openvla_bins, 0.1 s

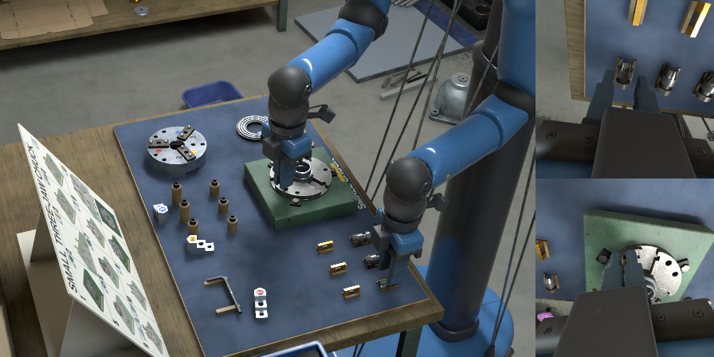R 31 2 1746, -4 75 66, -64 -53 56, 7. L 226 168 1633, -4 75 66, -35 -63 69, 28. Base. Camera 1250, 4 -75 -66

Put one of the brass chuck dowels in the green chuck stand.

128 128 128 128 128 128 0 128 128 128 128 128 128 75 128 128 128
